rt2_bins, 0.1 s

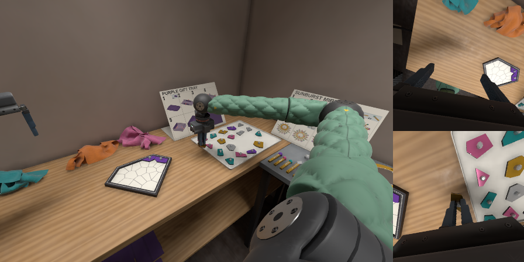R 587 -625 77, -1 0 -100, -29 -96 0, 11. L 788 -10 295, 0 0 -100, 0 -100 0, 110. Base. Camera 122 -72 551, 59 -64 -49, -74 -68 0

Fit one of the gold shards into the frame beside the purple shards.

0 138 147 128 128 128 106 254 128 128 128 128 128 128 0 128 128 128
